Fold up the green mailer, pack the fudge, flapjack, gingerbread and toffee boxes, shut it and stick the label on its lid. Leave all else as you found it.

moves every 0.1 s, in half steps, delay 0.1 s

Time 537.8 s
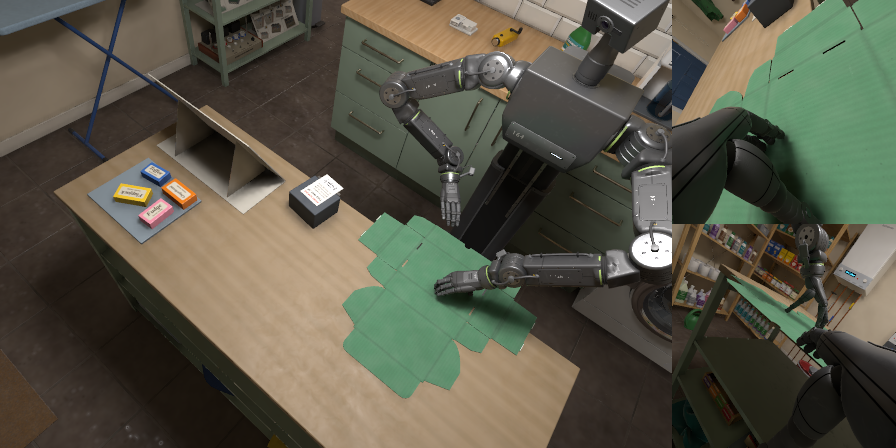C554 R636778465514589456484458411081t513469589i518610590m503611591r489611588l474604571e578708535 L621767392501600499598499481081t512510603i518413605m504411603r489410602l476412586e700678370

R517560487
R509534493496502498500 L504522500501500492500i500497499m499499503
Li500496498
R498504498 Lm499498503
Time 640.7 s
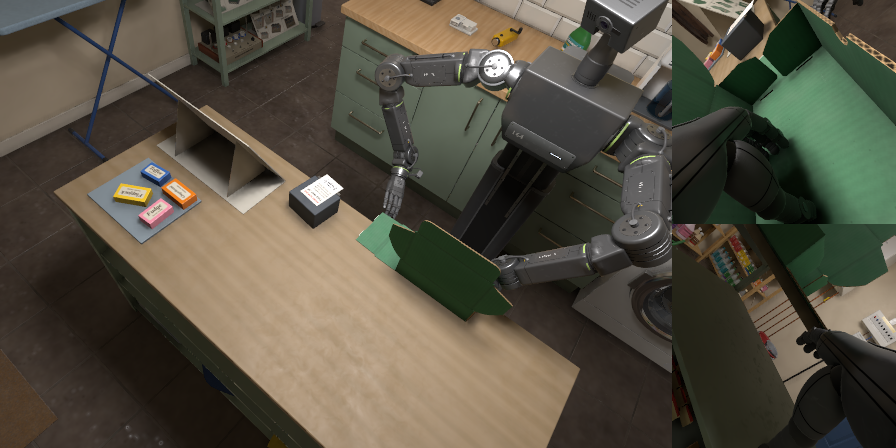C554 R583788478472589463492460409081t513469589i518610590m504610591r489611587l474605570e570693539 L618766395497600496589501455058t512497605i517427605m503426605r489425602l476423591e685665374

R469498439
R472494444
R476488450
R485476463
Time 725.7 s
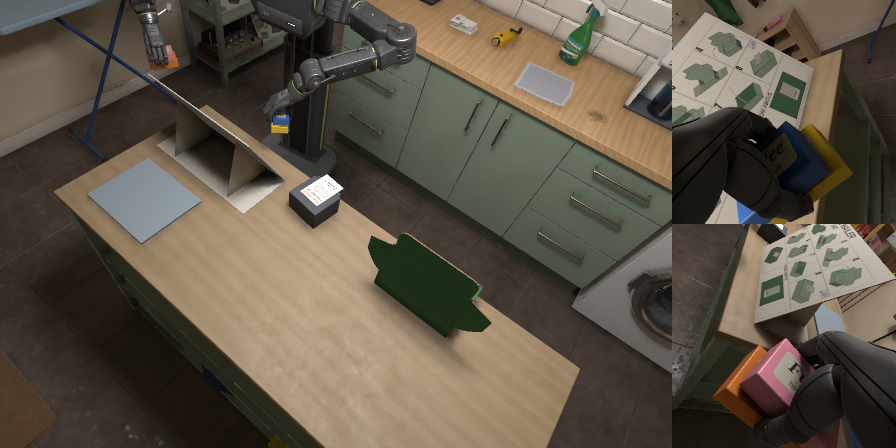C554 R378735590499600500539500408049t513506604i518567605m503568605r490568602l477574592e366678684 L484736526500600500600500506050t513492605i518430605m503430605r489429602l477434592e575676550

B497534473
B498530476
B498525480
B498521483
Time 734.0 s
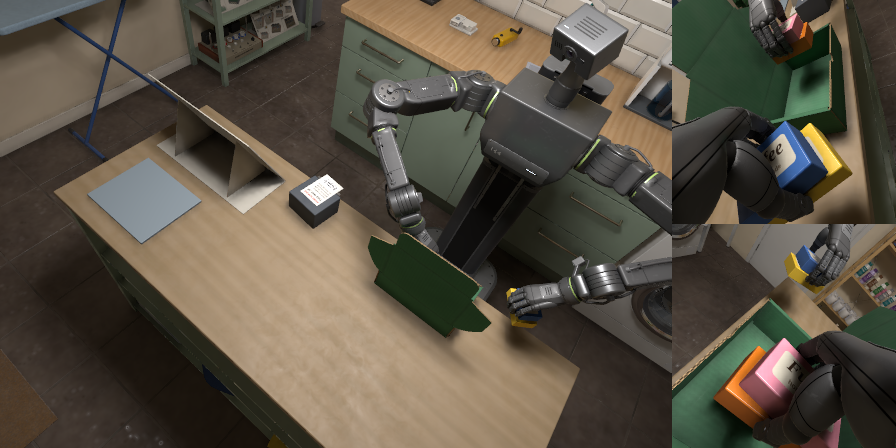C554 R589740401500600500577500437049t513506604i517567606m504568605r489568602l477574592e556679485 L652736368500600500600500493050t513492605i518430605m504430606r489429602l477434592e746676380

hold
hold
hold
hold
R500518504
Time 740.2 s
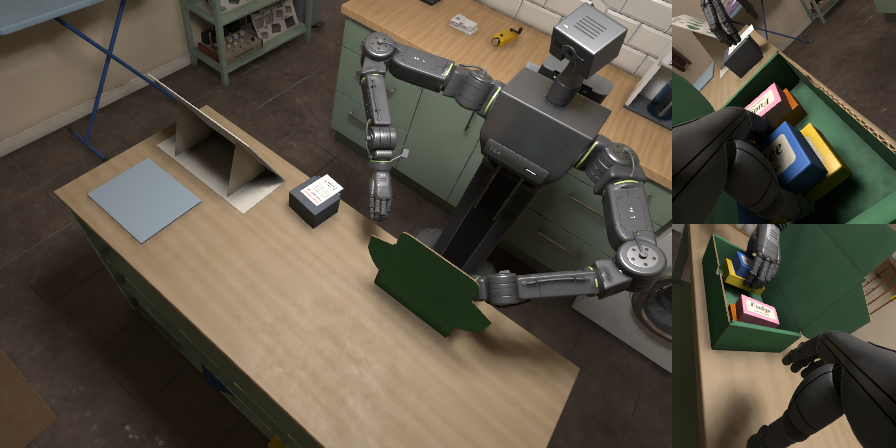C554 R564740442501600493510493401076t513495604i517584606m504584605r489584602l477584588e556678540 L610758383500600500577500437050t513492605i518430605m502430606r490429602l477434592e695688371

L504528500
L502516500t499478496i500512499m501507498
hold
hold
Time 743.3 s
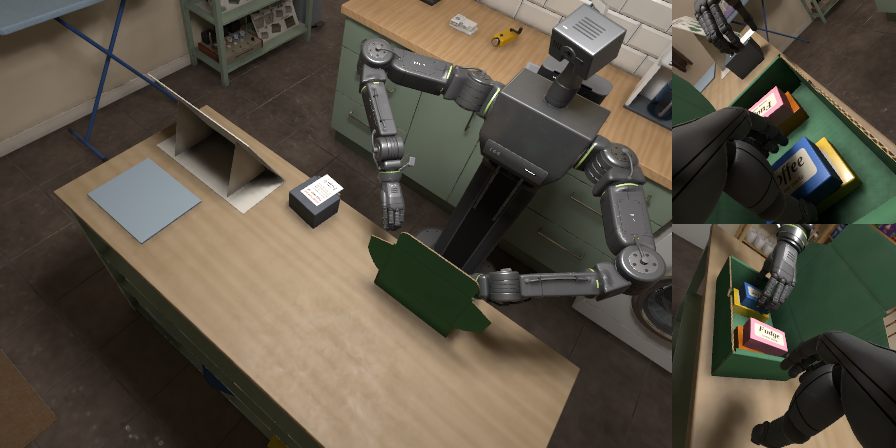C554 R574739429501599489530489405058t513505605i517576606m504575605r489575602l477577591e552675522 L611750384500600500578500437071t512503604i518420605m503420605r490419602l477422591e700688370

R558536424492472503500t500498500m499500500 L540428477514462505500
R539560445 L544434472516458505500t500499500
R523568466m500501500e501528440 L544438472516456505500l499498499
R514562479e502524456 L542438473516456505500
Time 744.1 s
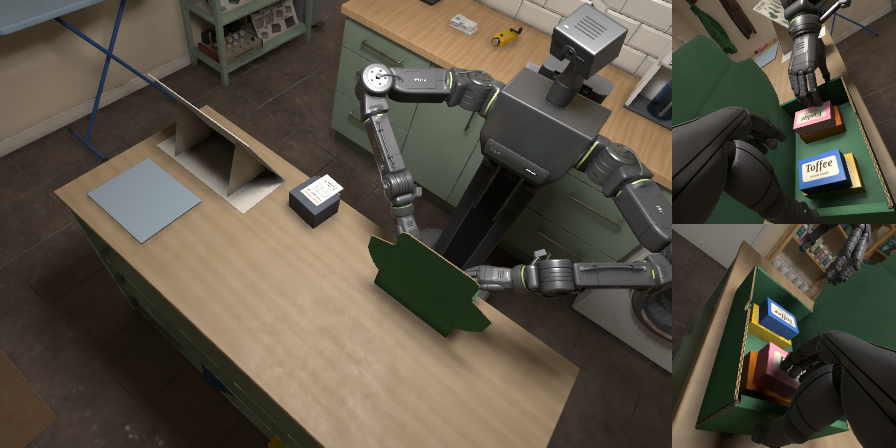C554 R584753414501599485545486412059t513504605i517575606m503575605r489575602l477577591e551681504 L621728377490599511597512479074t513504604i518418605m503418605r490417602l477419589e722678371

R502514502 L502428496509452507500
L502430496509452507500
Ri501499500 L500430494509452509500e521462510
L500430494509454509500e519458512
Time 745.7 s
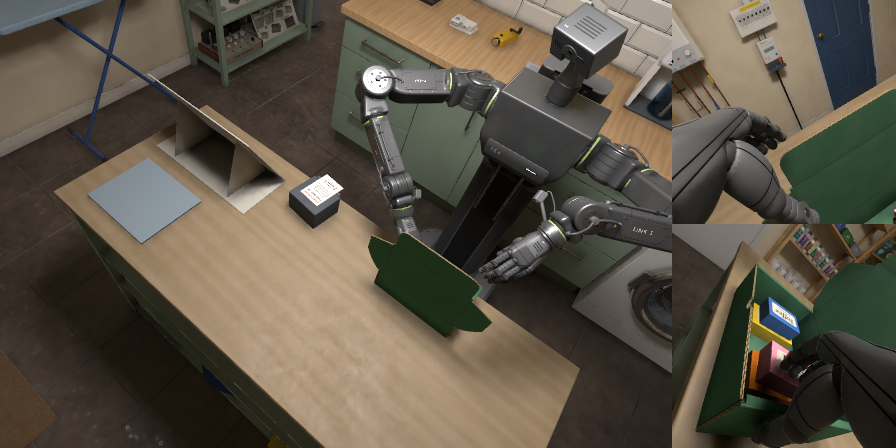C554 R585753414502598483544484412059t513504605i518576605m504575605r489575602l477577591e551681504 L610688368460591509565521573074t513504604i518418605m503418605r490417602l477419589e717659374

L453506458
Ri501496501
hold
Rm499499502 L498500498
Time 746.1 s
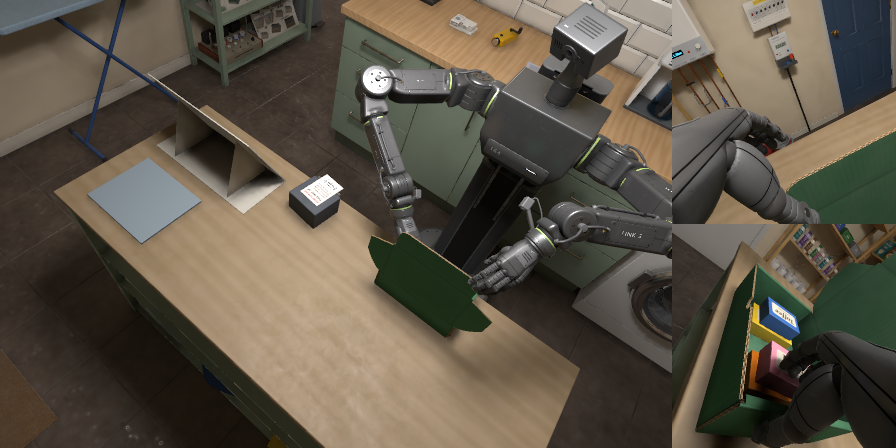C554 R585753414502598483544484412059t513504605i518575605m504575605r489575602l477577591e551681504 L603689362459591509562521575074t513504604i518418605m503418605r490417602l477419589e712659374

hold
hold
Ri500497500 L498508502t500494500i500505500m500505500r500504500l500505502
L498516506
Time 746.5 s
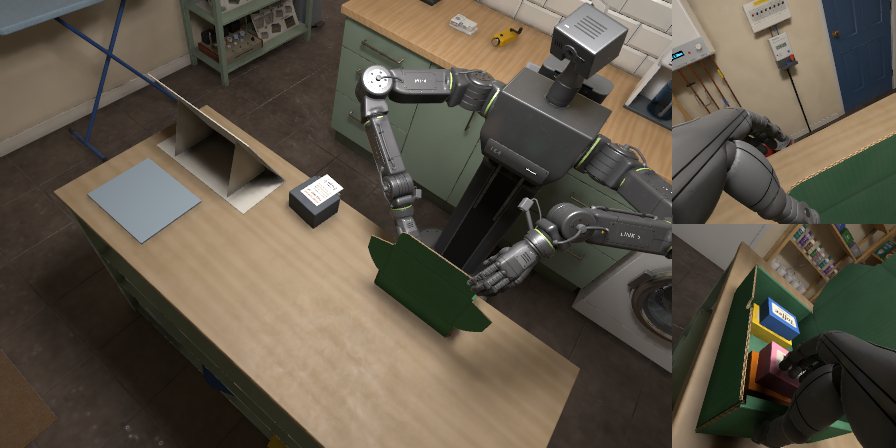C554 R585753414502598483545484412059t513504605i518575606m503575606r489575602l477577591e551681504 L603689361459591509562521575072t513503604i518419605m503418605r490418602l477420590e711659374

Rm500499501 L495524508i500505500m500505500r500504500l500505502
L495526510t500495500i500505500m500505500r500504500l500505501
L495526510t500494500i500505500m500505500r500505500l499504500
Ri500497500 L495526510i500505500m500505500l499504500
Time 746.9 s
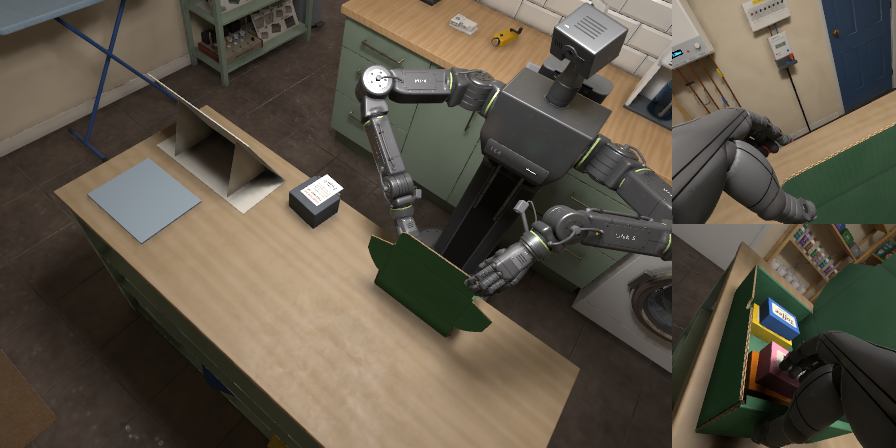C554 R585753414502598483545484412058t513504605i518575606m503575605r489575602l477577591e551681504 L602693363459591508562521575057t513495604i518426605m503425605r490423602l477428592e711660373

L495526510t500495500i500505500m500505500r500505500l500503499
L493524507t500495500i500505500m500505500r500505500l500504500
Rm500500501 L495522508t500495500i500505500m500505500r500505500l500505500
L495520508t500495500i500505500m500505500r500505500l500505500
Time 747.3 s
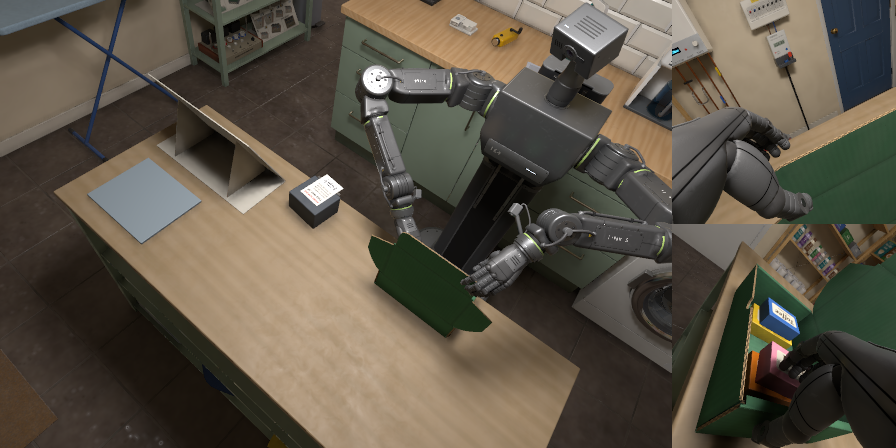C554 R585753414502598483545484412059t513504605i518575605m503575605r489575602l477577591e551681504 L601697364459591508562521575046t513489604i518432605m503431605r490429602l477433592e710662373

Lt500496500i500505500m500505500r500505500l500505500
Ri499497500 Lt500496500i500505500m500505500r500505500l500505500
Lt500496500i500505500m500505500r500505500l500505500
Lt500496500i500505500m500505500r500505500l500505500
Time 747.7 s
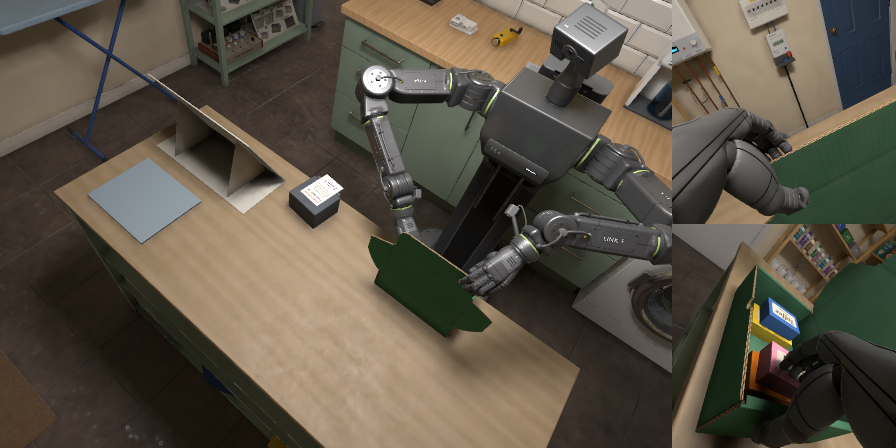C554 R585753414502598483545484412059t513504605i518575605m503575605r489575602l477577591e551681504 L601698365459591508562521575035t513485604i518438605m503437605r490435602l477439592e709663372

Lt500496500i500505500m500505500r500505500l500505500
Lt500496500i500505500m500505500r500505500l500505500
Lt500496500i500505500m500505500r500505500l500505500
Lt500496500i500505500m500505500r500505500l500505500
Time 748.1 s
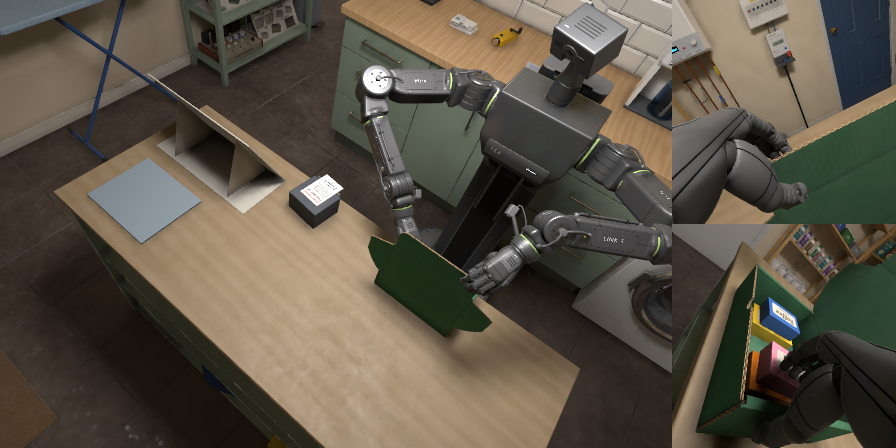C554 R585753414502598483545484412059t513504605i518575605m503575605r489575602l477577591e551681504 L601698365459591508562521575024t513480604i518444605m503443605r490441602l477445592e709663372

Lt500496500i500505500m500505500r500505500l500505500
Lt500495500i500506500m500505500r500505500l500505500
L505502506496500504500t500495500i500506500m500505500r500505500l500505500
L513504515491500507500t500495500i500506500m500505500r500506500l500505500
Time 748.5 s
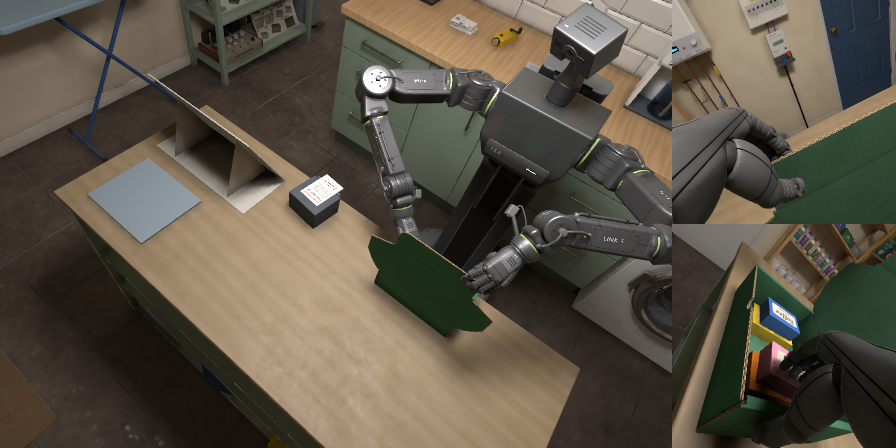C554 R585753414502598483545484412059t513504605i518575605m503575605r489575602l477577591e551681504 L601699365458591508562522575013t513475605i518450606m503449605r490448602l477452592e709663372

Rm501500501 L522506526485500511500t500495500i500506500m500505500r500506500l500505500
L527508532481500516500t500495500i500507500m500505500r500506500
L525514532474500520500t500495500i500502499m500506500r500506500e530526496
Ri500497500 L522518526472500524500t500495500i500501499r500505500
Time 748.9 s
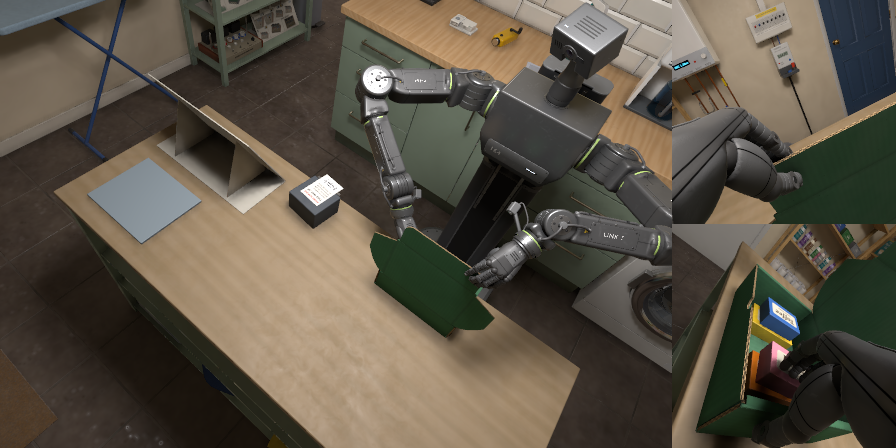C554 R585753414502598483545484412059t513504605i518575605m503575605r489575602l477577591e551681504 L604700369451587499560534573002t513470605i518456606m503456606r490455603l477456592e714666372

L514524521468500525500t500498499i500503499m500501499r500505500l500502500
Rm501499501 L511530515468500527500t500491497i499507498m500501499r500506500l500504500
L507536511464500529500t501483493i499511496m500502498
L505538506463500531500t501479491i499512495m501504498r501504498
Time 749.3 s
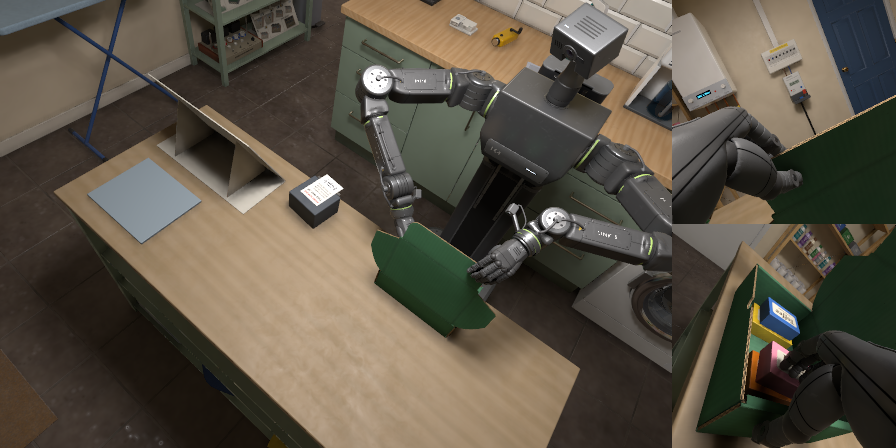C554 R585753414502598483545484412059t513504605i518575605m503575605r489575602l477577591e551682504 L606703371439578484553555564000t514469604i518457606m503457605r489459604l477459592e717674371

L500542500461500533500t501481492r501505497e498574494
L493550493461500533500i497513495
L487556487461500531500r501505498
L485560485461500531500
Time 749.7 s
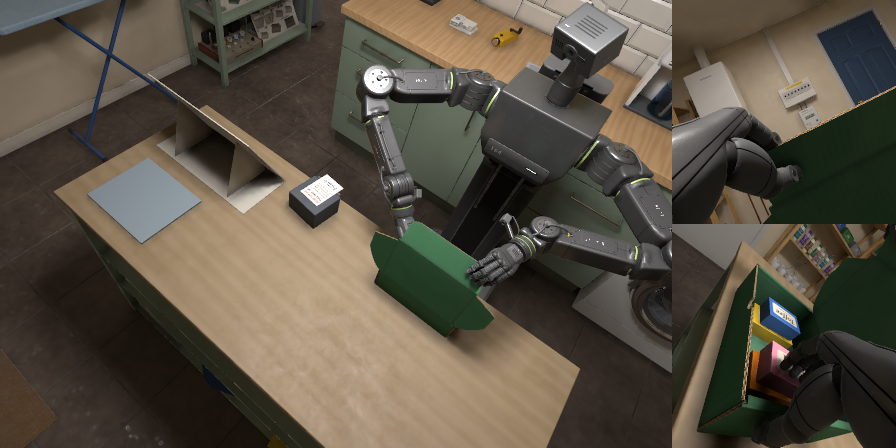C554 R585753414502599483544484412059t513504605i518575605m503576605r489575602l477577591e551682504 L606706371426560469541576550000t516465603i515455606m504455606r488457604l476460592e717684370

L485558483463500531500
Rm501498501 L485560483466500529500
L487550487476500520500
L491538491487500511500
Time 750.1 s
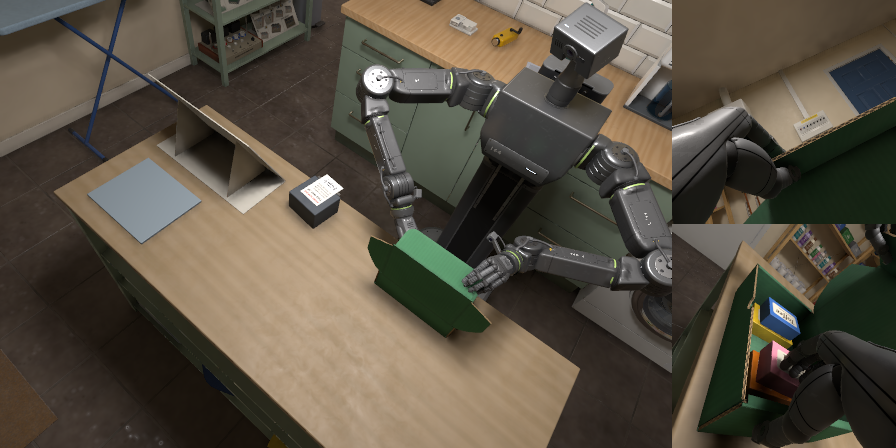C554 R585753414502598483544484412059t513504605i518575605m503576605r489575602l477577591e551682504 L604712368418539459527591532000t514466604i514455606m504453606r488452606l476460592e715696371

hold
Rm501498501
hold
Ri499497501
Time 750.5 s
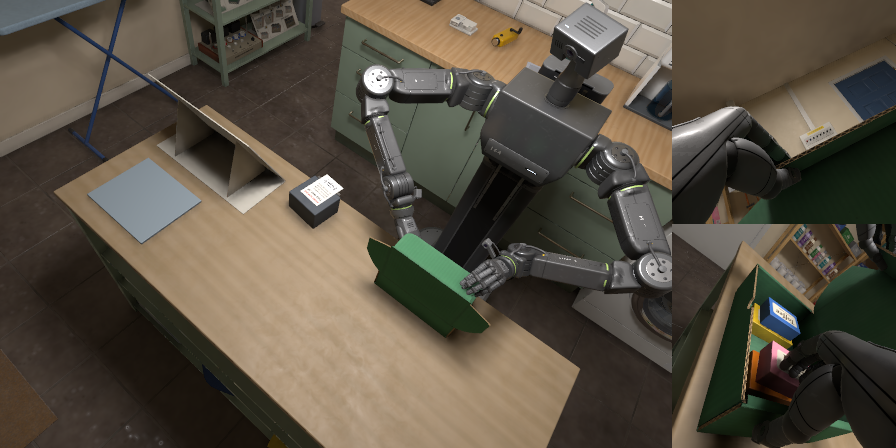C554 R585753414502599483544484412059t513504605i518575605m503576605r489575602l477577591e551682504 L604712368417535457524593529000t514466604i514454606m504452607r488451606l476460592e714697371

Rm501497501
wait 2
L502510502515500489500t501488495i503513496m500507497r501509497e502484498
L507502507526500480500t500496499i501504499m500502499r501503499l501500500
L511494513532500475500t500501500i499500500m500499500r501500500l500499500
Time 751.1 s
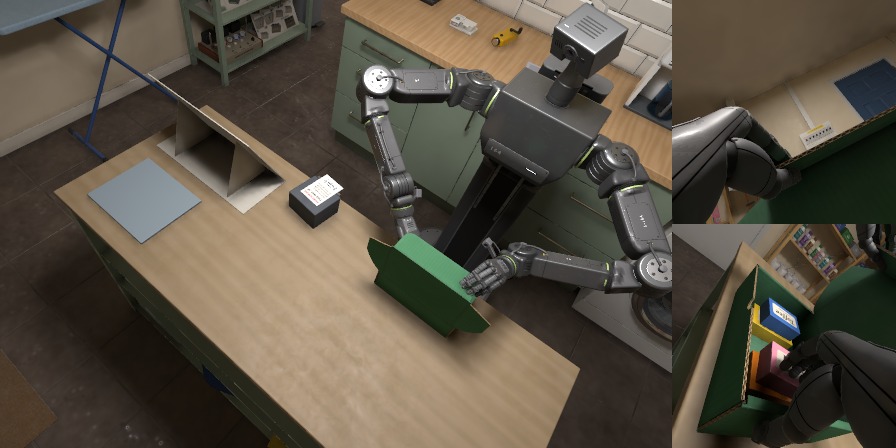C554 R585753414502598483544484412059t513504605i518575606m503575605r489575602l477577591e551682504 L604712369418539458527591533001t514467604i516454606m504452607r488451606l476460592e715695371

Ri500497500 L515488515534502473500t500501500i497498500r501499500l500498500
L517480515534502473500t500502500i499499500m500499500r500499499
L521472516534502475500t500502500i499497500m500498500r500499499l500497500
Ri499497500 L529470510532500475500t500506500i499493499m500495499r500495498l500493500
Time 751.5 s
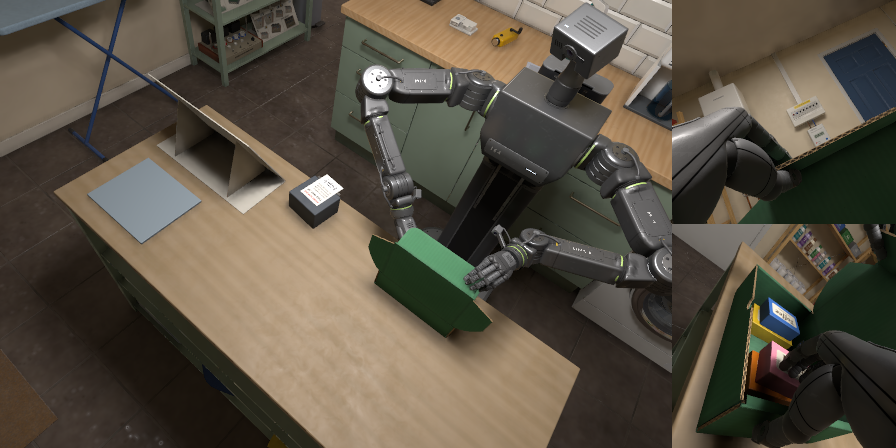C554 R585753414502598483545484412059t513504605i518574606m504575605r489575602l477577591e551682504 L607709371425557468539578548005t514469604i514453607m504450607r488448606l476458592e719688371

Re499502492 L542470503530500476500t499512500i500485498m500491499r502491498l500482500e542440505
L557472493526500476500t499516501i501484499m500491499r501488498l501480500
L570476482526500478500t499519500i503483499m500489499r501488498l502482500
Ri499498500 L571480472528504480500t500519500i502483500m500487499r500485499l499481499
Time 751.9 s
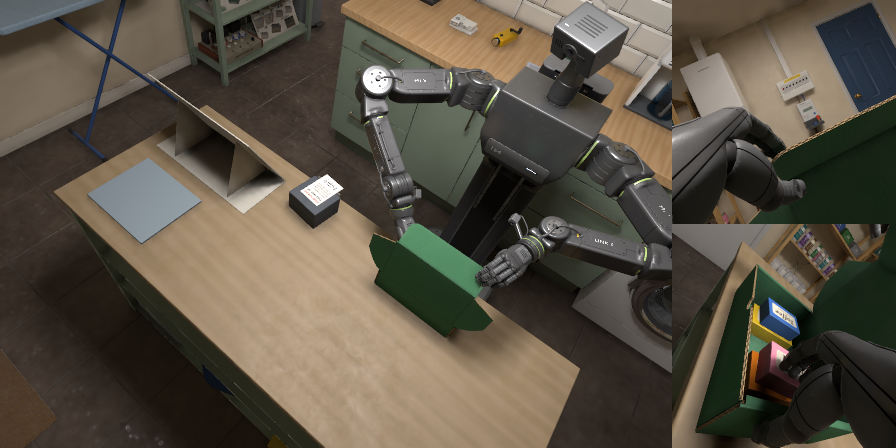C554 R585753414502598483545484412058t513504605i518574605m504575605r489575602l477577591e551681504 L615705371433571477549564559035t513484605i515436606m504438606r489437603l476438592e727680372

L561484461530508482500t500512500i502489500m500489500l501488500
L540486449535514487500i502494500m500491500r500492499
L523488438539518489500l502499500
L510488433541522491500l500498499
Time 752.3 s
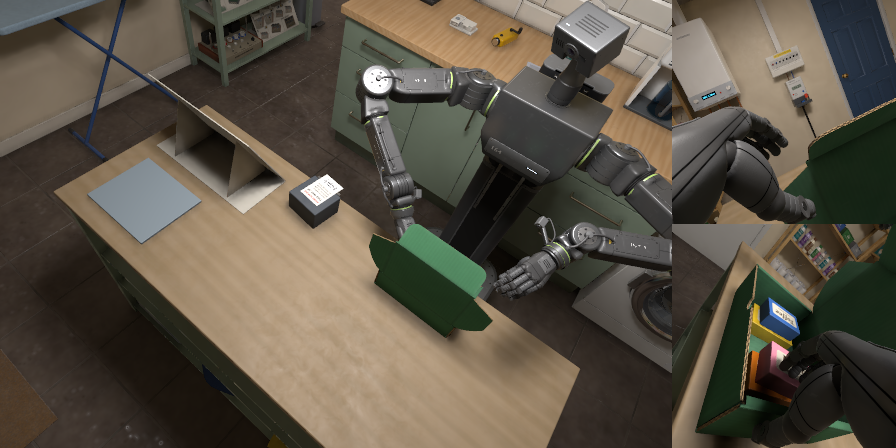C554 R585753414502599483545484412058t513504605i518574605m504575605r489575602l477577591e551681504 L623704364440580495558548566058t513496605i517425606m504426606r489425602l477425592e738675376

L504486428543522491500
L502484428541520493500
Ri499499500 L500482428541518495500
L488494429540518499500
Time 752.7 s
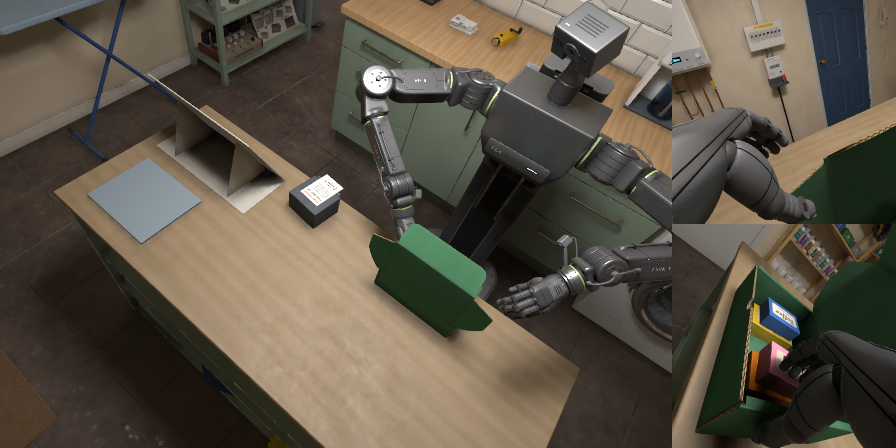C554 R585753414502599483545484412058t513504605i518574605m504575605r489575602l477577591e551681504 L624703353445581521568529567059t513496605i518425605m504425606r489424602l477426592e737668376

L471510431540520501500
L451532436542522505500
L437548439544524508500
L434564448541522509500
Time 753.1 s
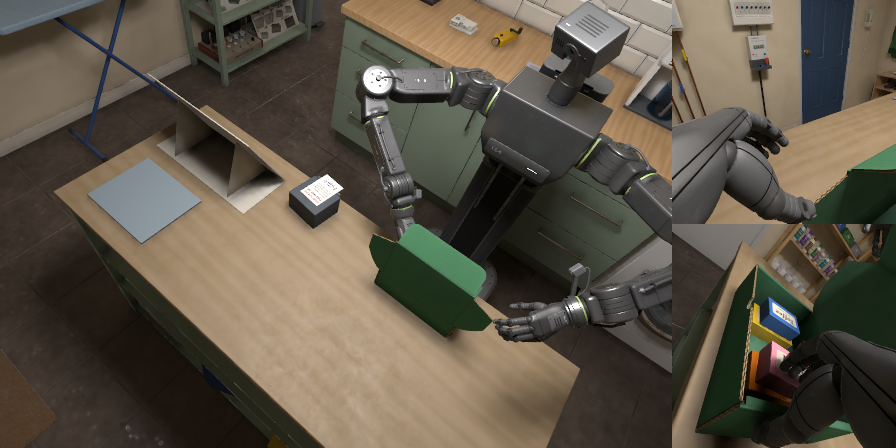C554 R585753414502599483545484412058t513504605i517574605m504575605r489575602l477577591e551681504 L618706342449573545576513564059t513496605i518425605m504425606r489424602l477426592e724675372

L439576461537518509500
L455592482529512508500e412594497
L470604502524508504500e435596505
Ri500499500 L483614513520506502500e455596512
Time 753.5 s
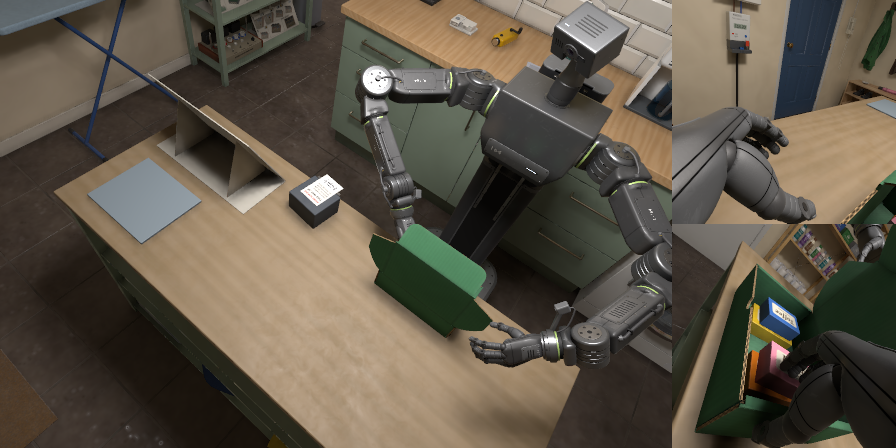C554 R585753414502598483545484412058t513504605i517574605m504575605r489575602l477577591e551682505 L610719338451562562581505558059t513496605i518425605m504425606r489424602l477426592e708689370

Ri500499500m500498501 L489614517518504499500
Ri501500500 L493588515
L495552512
L498522506502500500500
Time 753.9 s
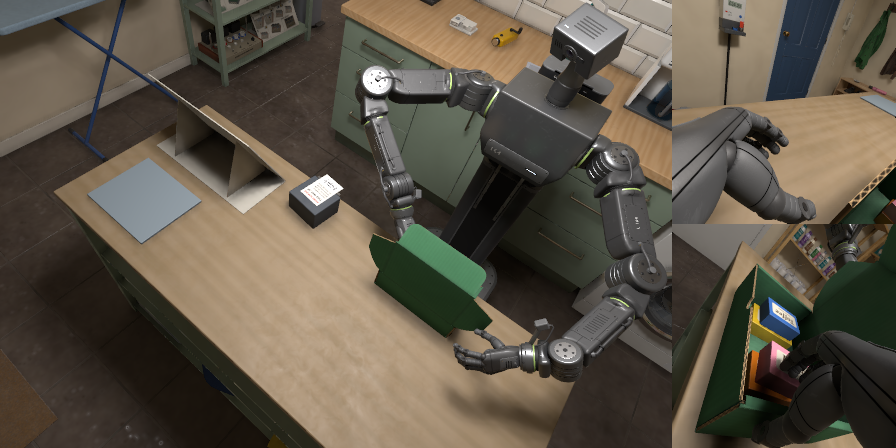C554 R585753414502599483545484412059t513504605i517575605m504575605r489575602l477577591e551682505 L608734341453556568582500557059t513496605i518425605m504425606r489424602l477426592e704700372

hold
Rm499498501
hold
L505500506
L516500521496502504500
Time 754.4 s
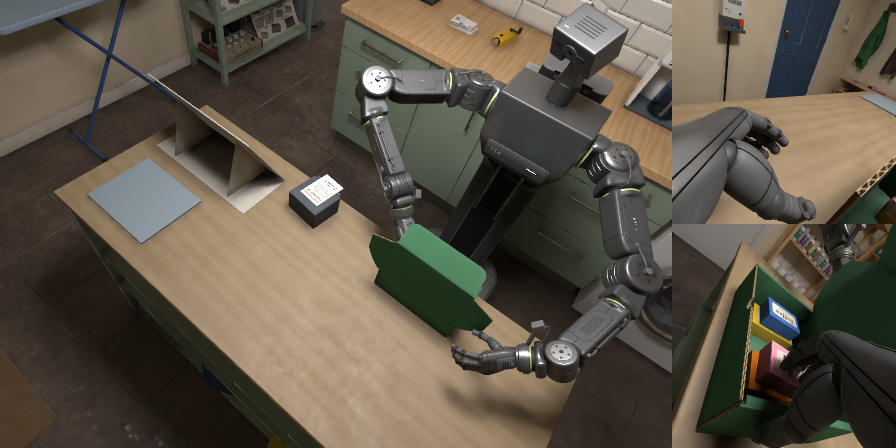C554 R585753414502599483545484412059t513504605i518575605m504575605r489575602l477577591e551682505 L608735341453556568582500557059t513496605i518425605m504425606r489424602l477426592e704701372

Ri500500501 L527502538494502505500
L532502551494502505500
L529502559496500506500
L519498562
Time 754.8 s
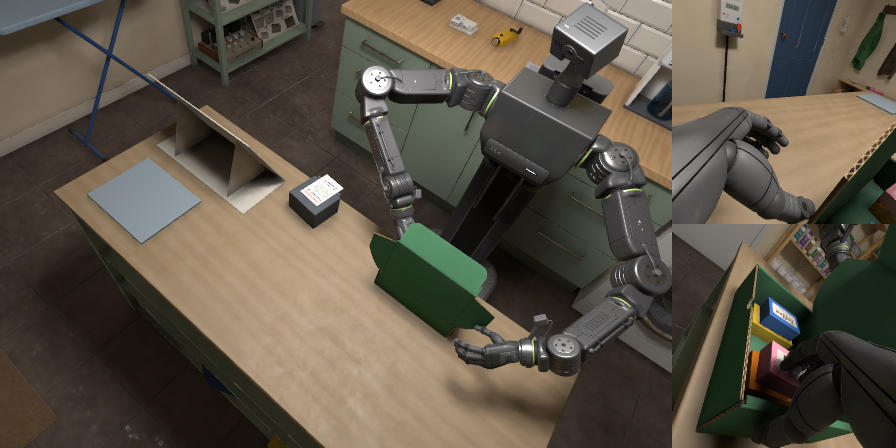C554 R585753414502599483545484412059t513504605i517575606m503576605r489575602l477577591e551682505 L612735346452557566582504556057t512495605i518425605m504425606r489424602l477426592e714701372

Ri501499500 L507488563
L495476560t503504500
L487464555500502500500t504505500e514472495
L480458551t505506500
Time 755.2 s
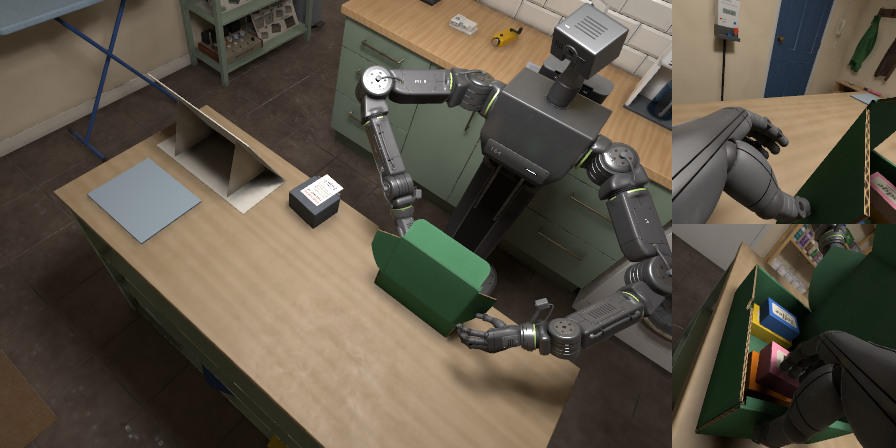C554 R585753414502599483545484412059t513504605i517575606m503575605r489575602l477577591e551682505 L613733355451557566582506557056t509493604i518425605m504425606r489424602l477426592e720699372

L472458544t506505500
L463468541t507504500
L461478535t506501500
L470488522t505500500
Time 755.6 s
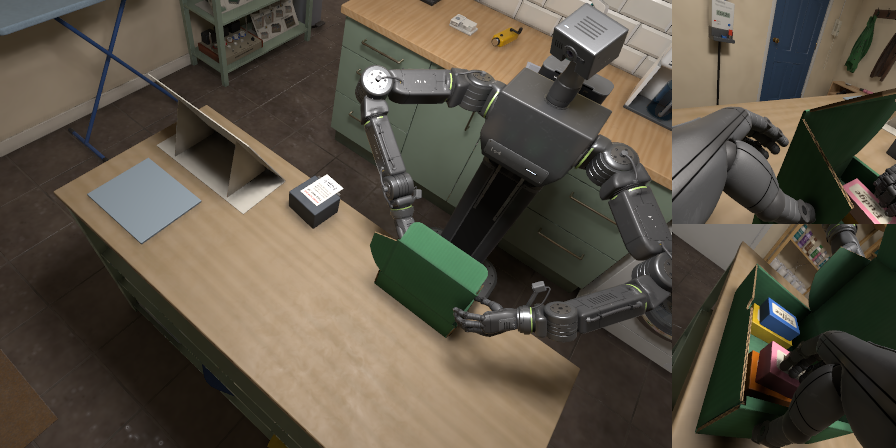C554 R585753414502599483545484412059t513504605i517575606m503575605r489575602l477577591e551682505 L609727362452557566583506556062t512499604i518425605m504425606r489424602l477426592e718695371

Ri501499500 L483494513t504498500
L494498505
Lt503497501
Rm500497501 Lt502497501
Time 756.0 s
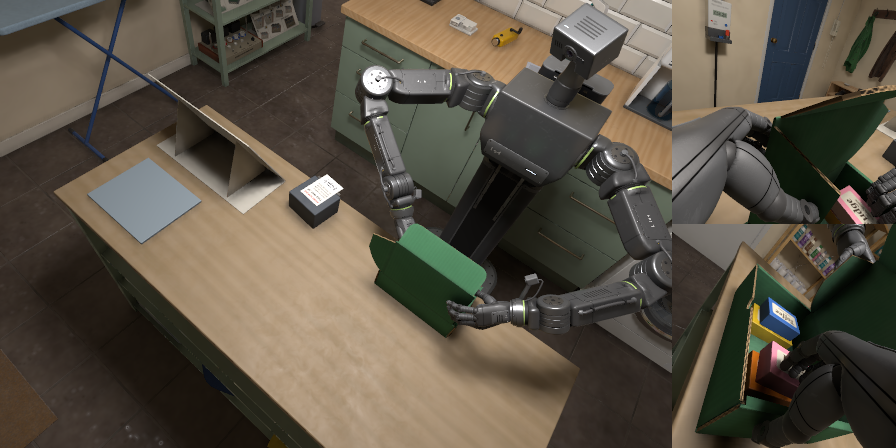C554 R585753414502599483545484412059t513504605i517575605m503575605r489575602l477577591e551682505 L606726364452557566583506556061t514499604i518425605m504425606r489424602l477426592e717695371

Ri502499500 Lt501497501i500501500m500502500r500502500l500500499
L498498502500498500500t499499500i500504500m500505500r500506500l500503500
L496498502t498500500l500503500
L494496502i500504500m500505500r500505500l499501499
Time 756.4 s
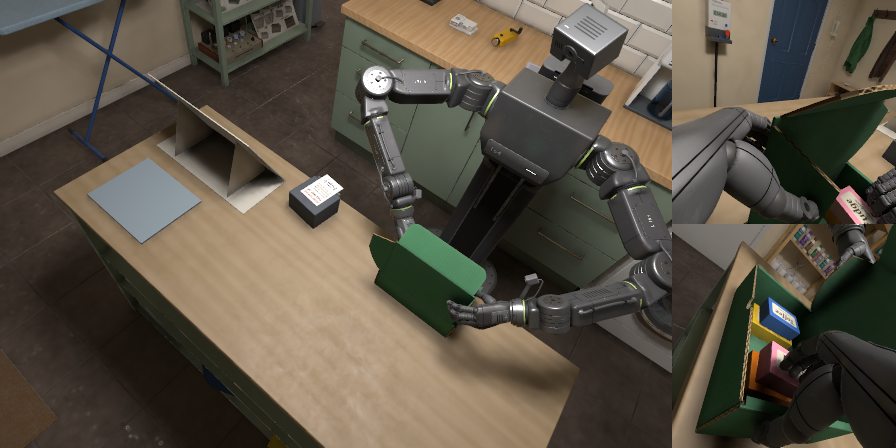C554 R585753414502599483545484412059t513504605i518575605m503575605r489575602l477577591e551682505 L606726364451557566583506556058t513498605i518428605m504428606r490428602l478430593e717695371

Ri500499500 L492496501500498500500i500504500m500505500r500505500l499499499
L492496501500496500500t501500500i500505500m500505500r500505500l499497498
L494496502t501500500i500505500m500506500r500505500l499493498
L494496503i500505500m500505500r500505500l499492498
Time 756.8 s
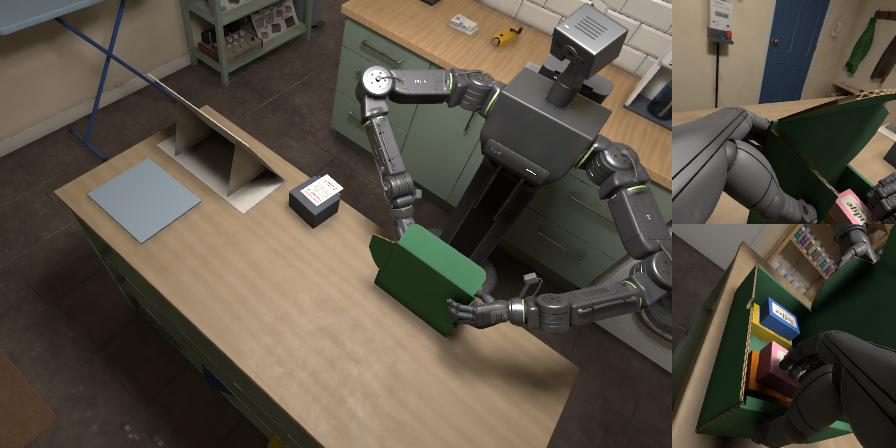C554 R585753414502599483545484412059t513504605i518575605m503575605r489575602l477577591e551682505 L605725364450557566582506557054t512500604i518433605m504434606r490434602l478432593e717694371

L496496502500498500500i500505500m500506500r500505500
L496496502500498500500i500505500m500506500r500505500
Ri499498500 L498496502500496500500i500506500m499506500r500504500
L498496502i500506500m499506500r500504500
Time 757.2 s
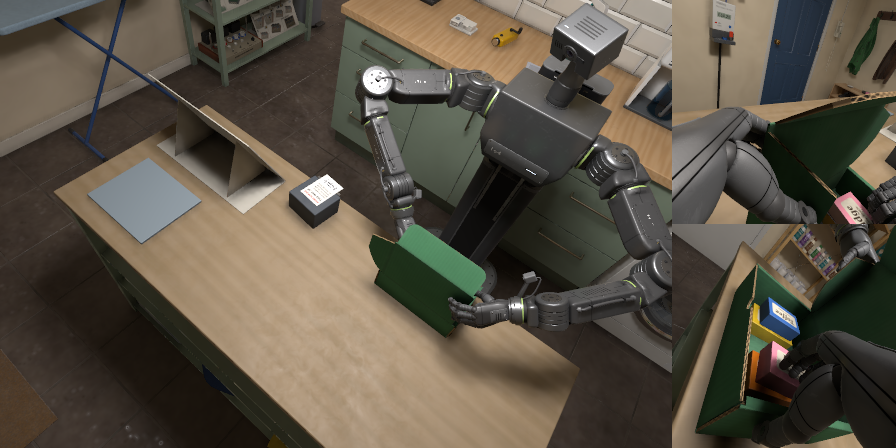C554 R585753414502599483545484412059t513504605i518575605m503575605r489575602l477577591e551682505 L604725364450557565581506558048t511501604i518439605m504442606r490440602l477425592e716694371

L498496502500496500500i500506500m500506500r500504500
L498496502500496500500t502495500i500502499m500501499r500507500
L498496502500496500500t502489501i500503499m500501499
L500496500500496500500
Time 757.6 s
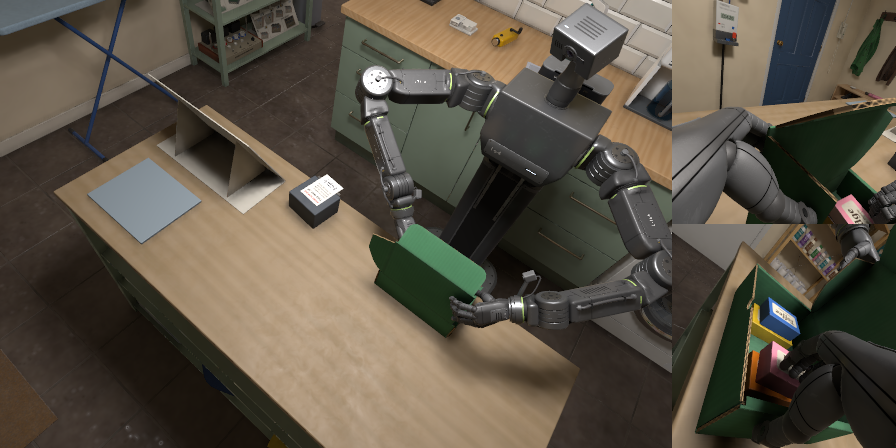C554 R585753414502599483545484412059t513504605i518575605m503575605r489575602l477577591e551682505 L604724364448557564580506560044t511500604i518443605m503445606r490446602l477425592e717693371

L500496500500496500500t501490501i500504499m500503499r500503500
Ri499498501 L500496500500496500500i500505499m500504499
L500496500500494500500i500506499m501505499r500503500
Lt501493500
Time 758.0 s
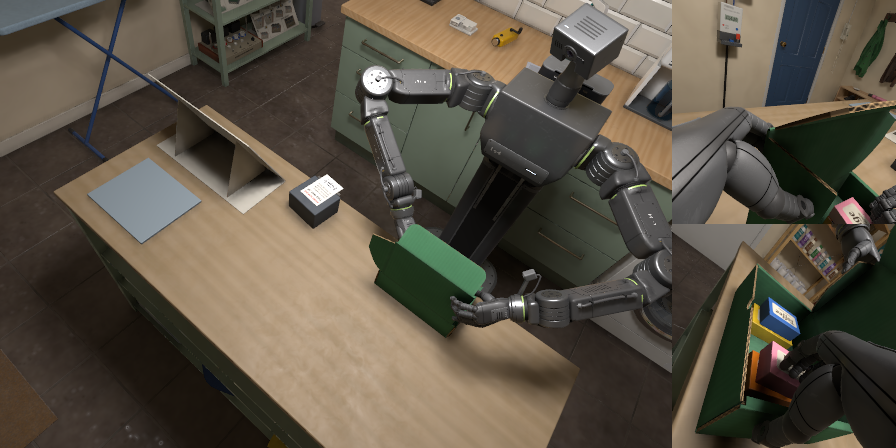C554 R585753414502599483545484412059t513504605i518575605m503575605r489575602l477577591e551682505 L604724364447557563579506561036t511494605i518445605m503447605r490449602l477425592e717692371

L498498500500494500500t501492499i500505499
Lt501490499i500506499m500504499r500503500
L498498500500496500500t501488499i500508499m500507499r500504500
Lt501487498i499510498m500508498r500505500
